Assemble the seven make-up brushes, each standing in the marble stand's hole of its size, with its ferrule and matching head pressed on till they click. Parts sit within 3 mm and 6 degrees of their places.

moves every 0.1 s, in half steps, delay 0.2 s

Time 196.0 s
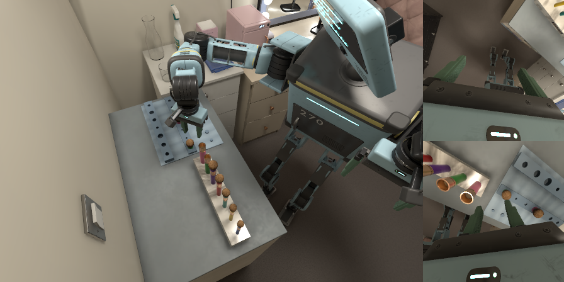C555 R480665373501600500408501540046e482623450 L590622301500600500428500569110e655592268

R485570525502500502500
R493548513
R497524506
hold
hold
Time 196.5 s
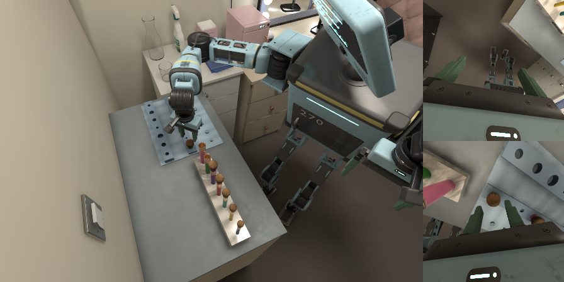C555 R475685382500600501408500539046e485630459 L590622301500600500428500569110e655592268

hold
R502512498
R502526498
R502538500
R500540500
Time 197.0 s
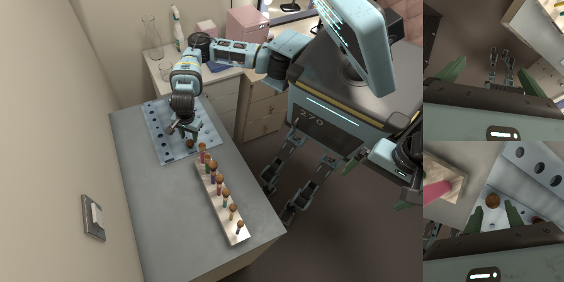C555 R475687382500600501408500539046e485630459 L590622301500600500428500569110e655592268

R500534500
R500522500
R500510500
hold
hold
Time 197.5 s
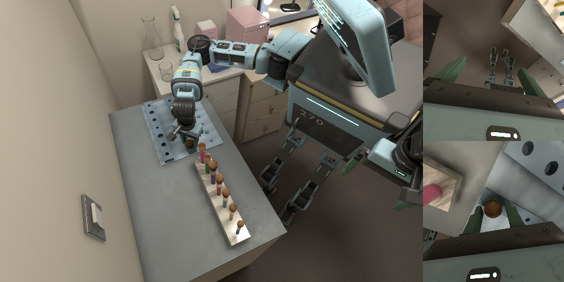C555 R475696382500600501408500540046e485633459 L590622301500600500428500569110e655592268

R500500500500500500460
R500500500500500500460
R500500500500500500460
hold
hold
hold
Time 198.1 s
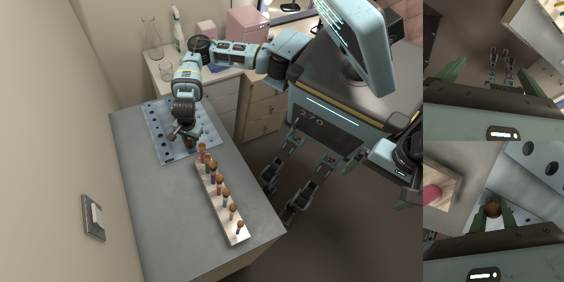C555 R475696382500600500408500540030e485633459 L590622301500600500428500569110e655592268

R500480500
R500456498
R502426496e498476498
R505404494e497470494
R509392487e495472489
R514394477500500498500e492468477
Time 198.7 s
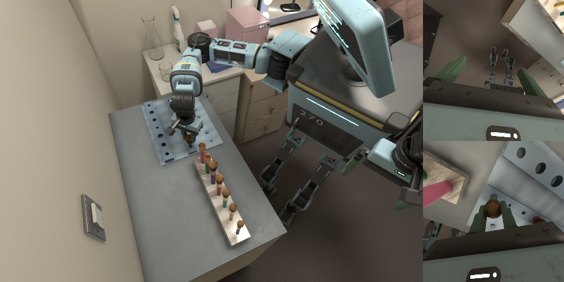C555 R475684381500600500408500540030e485630459 L590622301500600500428500569110e655592268

R522400464e488468459
R529414449e486468442
R541436432
R550460417
R553490411
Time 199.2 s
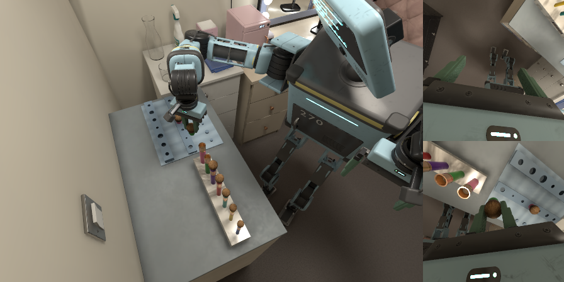C555 R481657372500600501408500540030e482622450 L590622301500600500428500569110e655592268

R553508411
R541514430
R529512455
R514508479
R505504494
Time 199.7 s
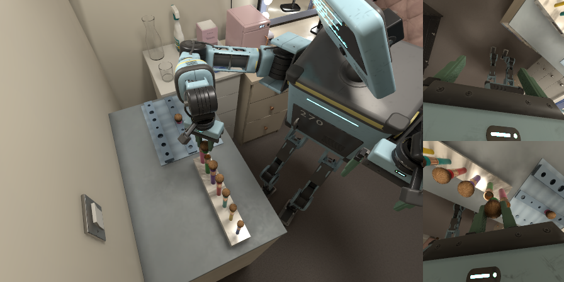C555 R494656351500600501408500540030e480618426 L590622300500600500428500569110e655592268

hold
hold
R498508500
R496514502e499500506
R498518502
R500518500
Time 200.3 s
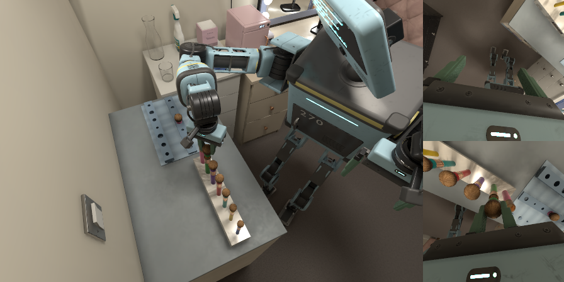C555 R495657349501600501408500540030e480619424 L590622301500600500428500569110e655592268

R500520500
R498520500
R498528500
R498536502
R498540502
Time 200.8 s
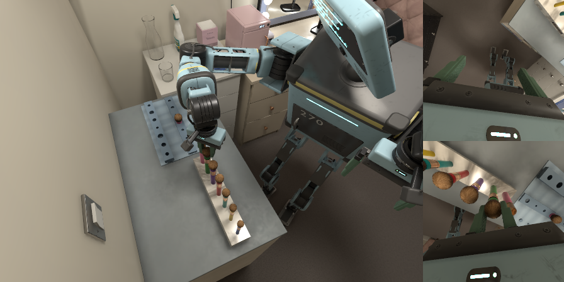C555 R495661349500600500408500540030e480620424 L590622301500600500428500569110e655592268

R500542502
hold
hold
R498528502
R498514504
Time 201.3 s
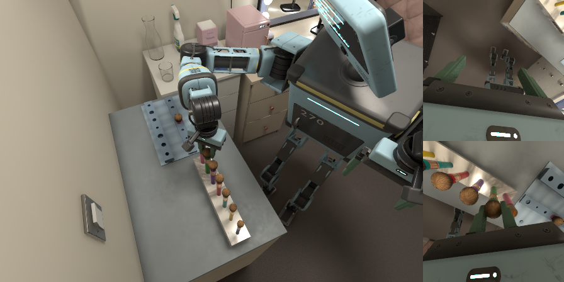C555 R495662349499600499408500540030e480621425 L590622301500600500428500569110e655592268

R498500504
R500490502
R500488500
hold
hold
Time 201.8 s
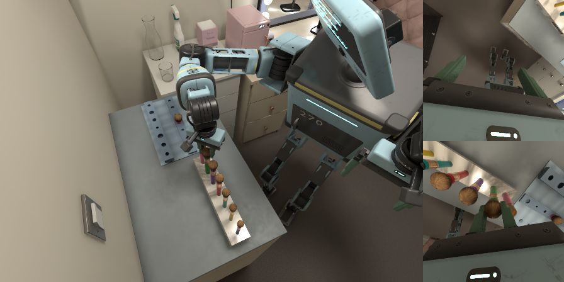C555 R495662349501600500408501540030e480621424 L589622301500600500428500569110e655592268

hold
R500506502
R500512502500500500519
R500512500
hold
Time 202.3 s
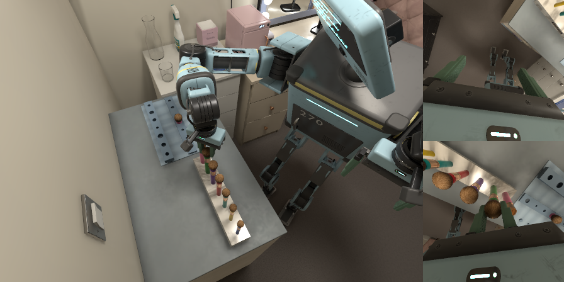C555 R495661349501600500408501540030e480621424 L590622301500600500428500569110e655592268

hold
R500500500
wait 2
R500480500
R500456502e502476498
R497434506e504466500
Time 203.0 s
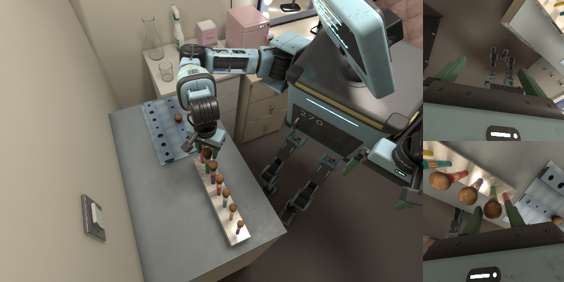C555 R495662349501600500408501540049e480621425 L590622301500600500428500569110e655592268

R493426513e506464505
R485448531
R475486550
R463522569
R456538582
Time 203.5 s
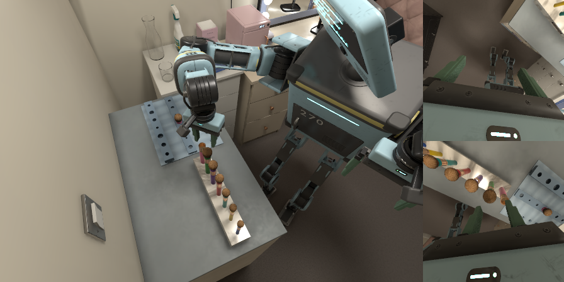C555 R493647353500600500408500540049e481614427 L590621301500600500428500569110e655592268

R455550588
R455554588
R455554588
R455554588
R455556586
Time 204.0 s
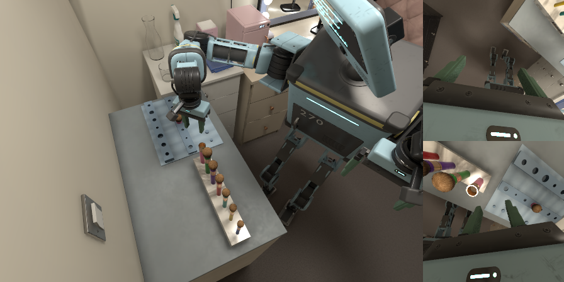C555 R482657374501600500408501540049e482622450 L590622301500600500428500569110e655592268

R455556586
R455554586
R455554588
R455554586
R458552582500502502500
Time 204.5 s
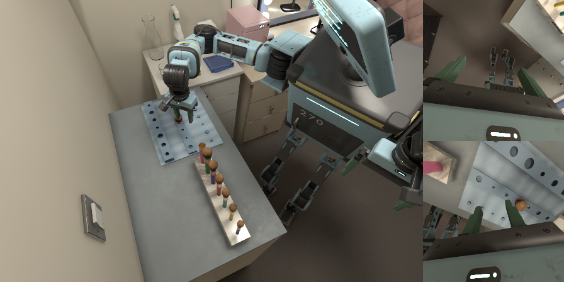C555 R469672398501600500408501539049e491627472 L590622301500600500428500569110e655592268

R467542565
R478528544
R488512521
R495504506
hold
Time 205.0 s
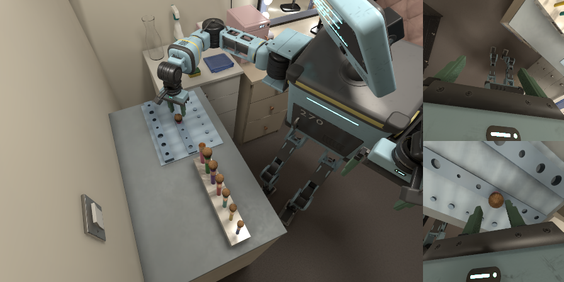C555 R459685417501600500408501540049e499628483 L590622301500600500428500569110e655592268

hold
R502512498
R502524498
R502536498
R500542498
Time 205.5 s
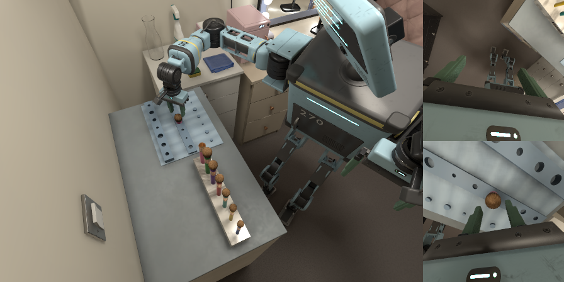C555 R459687417501600500408501540049e499628484 L590622301500600500428500569110e655592268

R500536500
R500520500
R500510500
hold
hold
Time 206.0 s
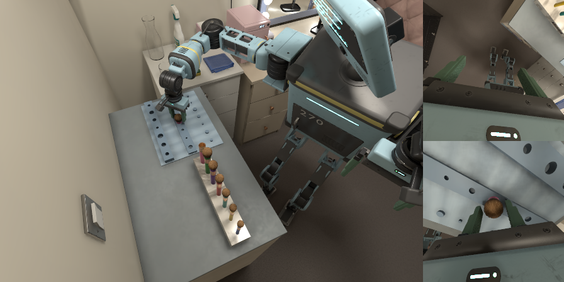C555 R459695417501600500408501540049e499629483 L590622301500600500428500569110e655592268

R500498500500500500460
R500498500500500500460
R500500500500500500460
R500500500500500500466
hold
hold
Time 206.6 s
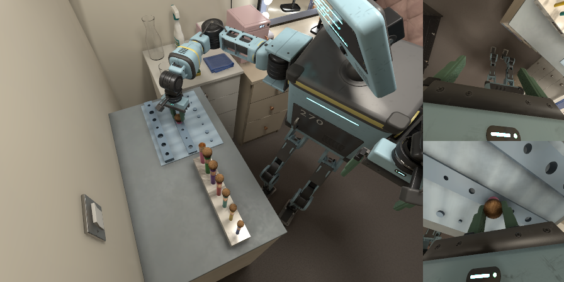C555 R459695417501600500408501540033e499629483 L590622301500600500428500569110e655592268

R500482500
R502462496
R512446477
R524438456
R535436435
R542438422
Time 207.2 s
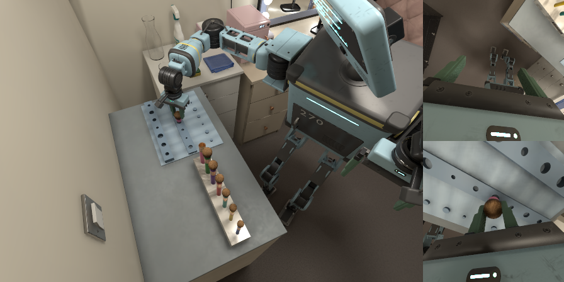C555 R460688415501600500409501540032e499628483 L590622301500600500428500569110e655592268

R545440416
R545442416
R545442416
R545444416e464486420
R547444414e468478418
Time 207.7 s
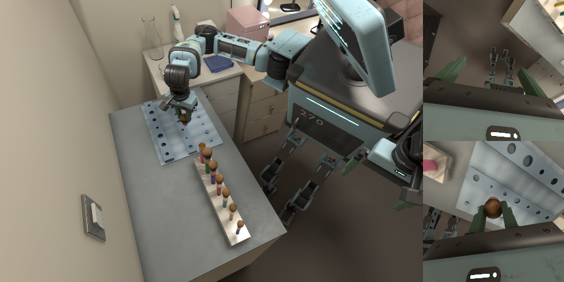C555 R471671395500600500408500540032e490628470 L590622301500600500428500569110e655592268

R547448412e472478415
R547456410
R547468414
R539488432
R525502452
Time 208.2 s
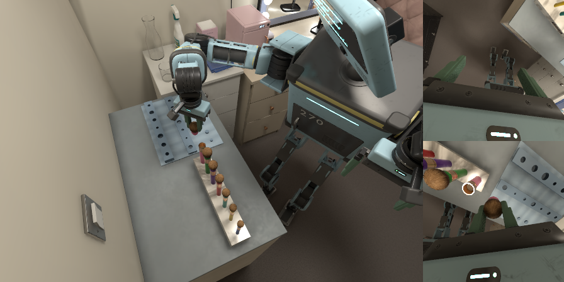C555 R484656371500600500409500540032e481623446 L590622301500600500428500569110e655592268

R513504475
hold
hold
hold
R498508502
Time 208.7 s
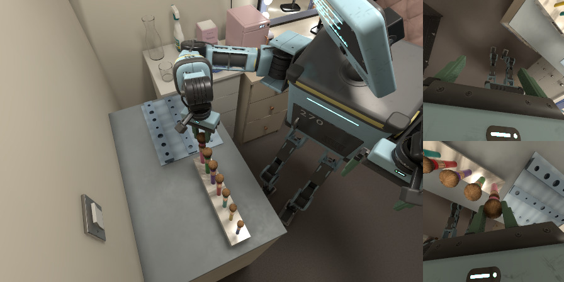C555 R490655360500600500408500540032e480623434 L590622301500600500428500569110e655592268

R496516502
R496518502
R498520502
R500520500
R502522500
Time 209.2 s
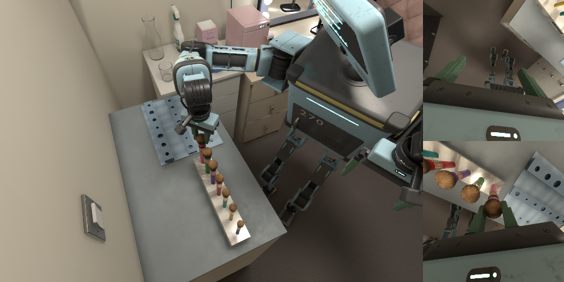C555 R490658361500600500408500540032e480624435 L590622301500600500428500569110e655592268

R500530500
R500540502
R500546502
R498544502
R498546502
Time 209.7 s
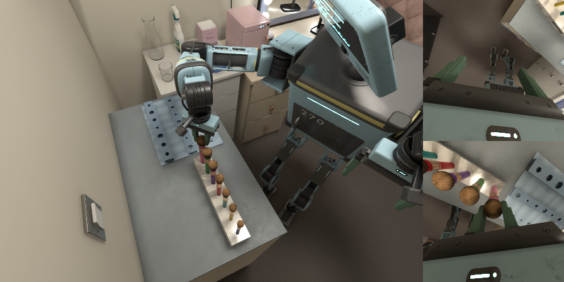C555 R490660360500600499409500540032e480625436 L590622301500600500428500569110e655592268

R498542504e500510502
R498530504e500502502
R498516504
R498502502
R500492502
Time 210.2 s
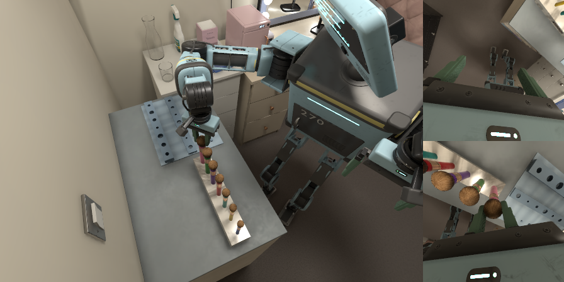C555 R490660360499600498408500540032e480625436 L590622301500600500428500569110e655592268

R500490502
hold
hold
hold
R500506500
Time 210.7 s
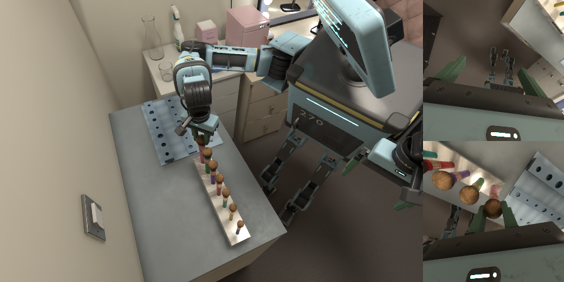C555 R490659361500600499408501540032e480624436 L590621301500600500428500569110e655592268

R500512500502500500516
R500510502
R500504500
hold
hold
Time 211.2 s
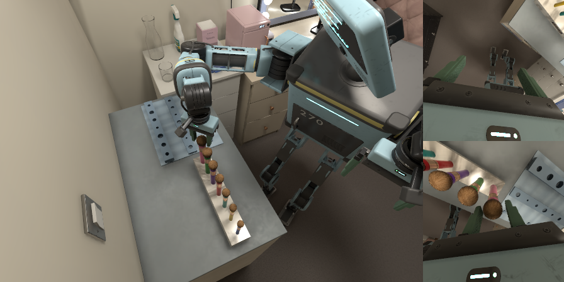C555 R490661361500600500408500540048e480625436 L590622301500600500428500569110e655592268

hold
R500482500
R500462502
R500438504e502466496
R497426510500500500522e505446507
R491442527e507456527
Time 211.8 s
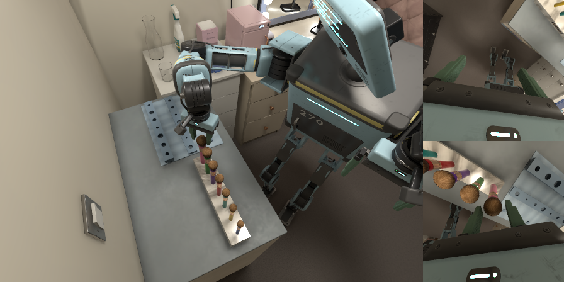C555 R490657361500600500408500540048e480623435 L590622301500600500428500569110e655592268

R485468551
R477488574
R469500591
R468500595
R471500592
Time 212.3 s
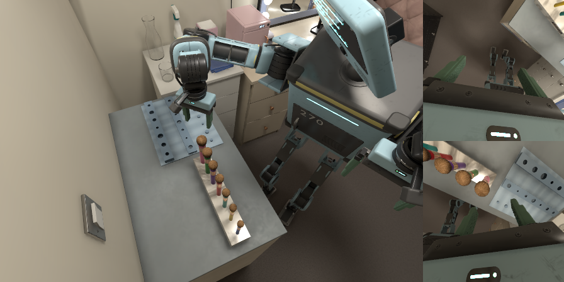C555 R486644371500600500408500540070e482616444 L590622301500600500428500569110e655592268

R477502572
R485502547
R492500523
hold
hold
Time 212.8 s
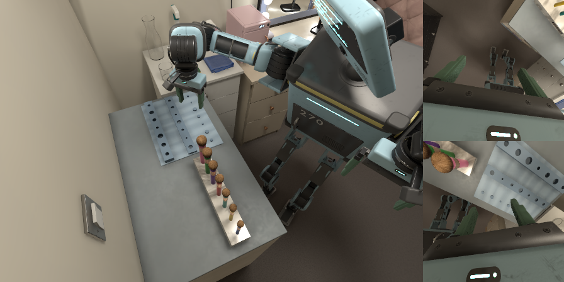C555 R479644392500600500408500540070e487620463 L590622301500600500428500569110e655592268

hold
hold
hold
hold
hold
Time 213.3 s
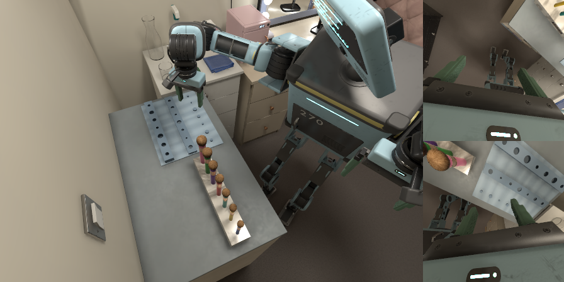C555 R479644393500600500408500540070e487620464 L590622301500600500428500569110e655592268

hold
hold
hold
hold
hold
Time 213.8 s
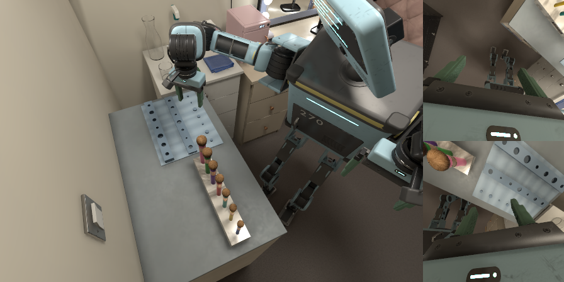C555 R479644393500600501408500540070e487620464 L590622301500600500428500569110e655592268

done
